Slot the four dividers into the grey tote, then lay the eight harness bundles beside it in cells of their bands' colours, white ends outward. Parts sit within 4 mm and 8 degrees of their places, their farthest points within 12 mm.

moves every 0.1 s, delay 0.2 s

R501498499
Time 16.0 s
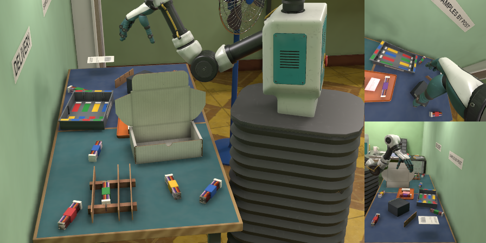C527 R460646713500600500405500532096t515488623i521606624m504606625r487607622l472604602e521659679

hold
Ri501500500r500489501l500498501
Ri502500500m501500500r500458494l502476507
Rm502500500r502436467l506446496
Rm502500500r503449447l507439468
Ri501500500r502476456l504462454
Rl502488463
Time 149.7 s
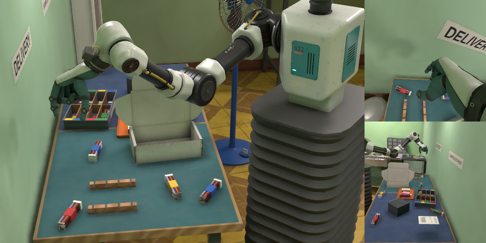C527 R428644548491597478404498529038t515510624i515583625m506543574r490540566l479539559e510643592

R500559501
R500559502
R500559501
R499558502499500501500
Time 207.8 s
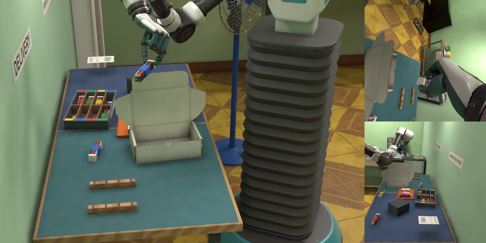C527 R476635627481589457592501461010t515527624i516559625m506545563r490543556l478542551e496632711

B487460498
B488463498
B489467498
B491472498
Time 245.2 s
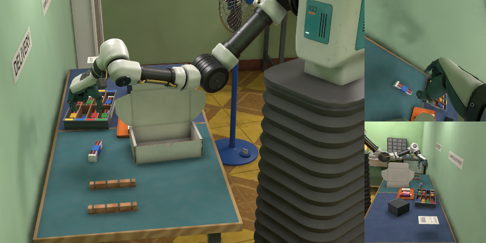C527 R427671613501596527400498510038t515510624i515583625m506544574r490540566l479539559e521645627

R504555498
R503544498500500501500
R503530499
R502513500
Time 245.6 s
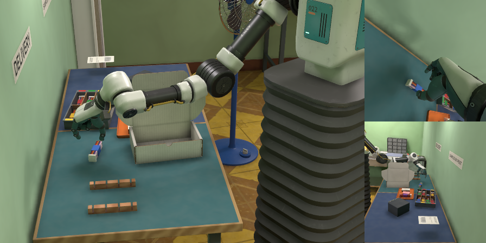C527 R427694612500596526401498510038t515510624i515583625m506544574r490540566l479539559e526649627

R502503500
hold
hold
hold
R501501500t500505500i500495500
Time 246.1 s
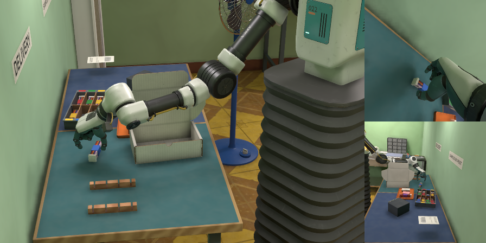C527 R428700612500596526401497510038t515510624i515583625m506544574r490540566l479539559e527650626

R501504500499500501500
R501507500t500505500i500495500
R501510500t500504500i500495500
R501511500t500504500i500495500
R501511500i500495500
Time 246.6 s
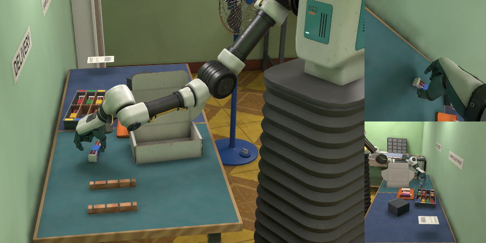C527 R428702612499597525401496510032t515514624i515578625m506544574r490540566l479539559e527650626

R501508500t500504500i500495500
R502505500t501504500i500495500
R502502499t500504500i499495500
R502500500t500504500i500495500
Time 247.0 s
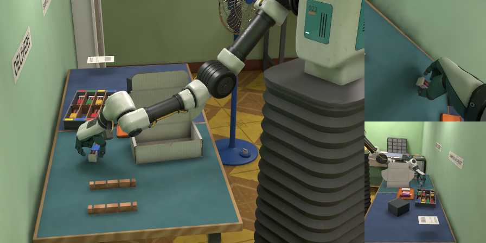C527 R427707612499597526401496510025t515518624i515573626m506544574r490540566l479539559e527650625

Rt500504500i500494500
Rt500504500i500494500
Rt500504500i500494500
Rt500504500i501494500
